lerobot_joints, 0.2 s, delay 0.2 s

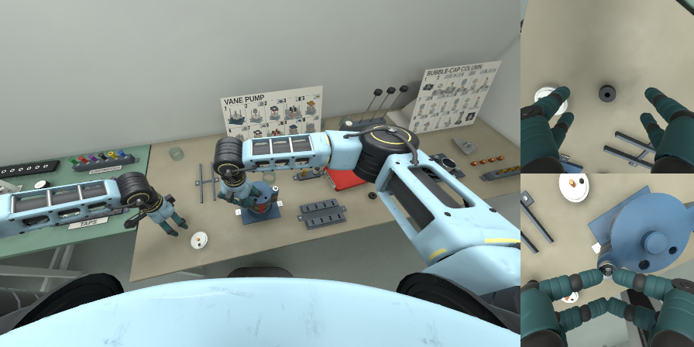R joints 77 6 -95 97 -104 85 20, 357 66 929, 0 0 -100, -31 -95 1, 8, tips 19 -12 109, 19 13 109, -19 6 108, -19 -6 108. L joints 84 79 -122 126 -115 61 95, 321 308 849, 0 0 -100, 75 66 0, 89, tips 18 53 131, 19 -52 131, -19 -52 131, -19 52 132. Torso joints 761. Base. Head 0 57. Camera 123 2 1448, 54 0 -84, 0 -100 0
{"right_j1.pos": 76.7, "right_j2.pos": 6.1, "right_j3.pos": -95.3, "right_j4.pos": 96.7, "right_j5.pos": -103.9, "right_j6.pos": 85.2, "right_j7.pos": 19.9, "right_grip.pos": 7, "right_thumb_x.pos": 18.5, "right_thumb_y.pos": -11.5, "right_thumb_z.pos": 108.7, "right_index_x.pos": 18.6, "right_index_y.pos": 12.8, "right_index_z.pos": 108.9, "right_middle_x.pos": -18.6, "right_middle_y.pos": 6.3, "right_middle_z.pos": 108.3, "right_ring_x.pos": -18.6, "right_ring_y.pos": -5.9, "right_ring_z.pos": 108.1, "left_j1.pos": 84.0, "left_j2.pos": 79.4, "left_j3.pos": -121.5, "left_j4.pos": 125.9, "left_j5.pos": -115.3, "left_j6.pos": 61.0, "left_j7.pos": 94.9, "left_grip.pos": 80, "left_thumb_x.pos": 18.4, "left_thumb_y.pos": 52.6, "left_thumb_z.pos": 130.8, "left_index_x.pos": 18.6, "left_index_y.pos": -52.5, "left_index_z.pos": 131.4, "left_middle_x.pos": -18.6, "left_middle_y.pos": -52.1, "left_middle_z.pos": 131.5, "left_ring_x.pos": -18.6, "left_ring_y.pos": 52.1, "left_ring_z.pos": 131.5, "t1.pos": 761.4, "forward.pos": 0.0, "left.pos": 0.0, "turn_left.pos": 0.0, "pan.pos": -0.1, "tilt.pos": 57.0}

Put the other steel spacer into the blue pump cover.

{"right_j1.pos": 75.8, "right_j2.pos": 6.0, "right_j3.pos": -96.3, "right_j4.pos": 96.1, "right_j5.pos": -105.0, "right_j6.pos": 84.1, "right_j7.pos": 19.7, "right_grip.pos": 0, "right_thumb_x.pos": 18.5, "right_thumb_y.pos": -8.8, "right_thumb_z.pos": 107.1, "right_index_x.pos": 18.6, "right_index_y.pos": 8.2, "right_index_z.pos": 105.9, "right_middle_x.pos": -18.6, "right_middle_y.pos": 2.9, "right_middle_z.pos": 106.1, "right_ring_x.pos": -18.6, "right_ring_y.pos": -2.6, "right_ring_z.pos": 105.9, "left_j1.pos": 84.0, "left_j2.pos": 79.4, "left_j3.pos": -121.5, "left_j4.pos": 125.9, "left_j5.pos": -115.3, "left_j6.pos": 61.0, "left_j7.pos": 94.9, "left_grip.pos": 80, "left_thumb_x.pos": 18.3, "left_thumb_y.pos": 52.6, "left_thumb_z.pos": 130.8, "left_index_x.pos": 18.6, "left_index_y.pos": -52.5, "left_index_z.pos": 131.3, "left_middle_x.pos": -18.6, "left_middle_y.pos": -51.9, "left_middle_z.pos": 131.5, "left_ring_x.pos": -18.6, "left_ring_y.pos": 52.5, "left_ring_z.pos": 131.5, "t1.pos": 761.5, "forward.pos": -0.1, "left.pos": -0.2, "turn_left.pos": 0.0, "pan.pos": -0.2, "tilt.pos": 57.1}
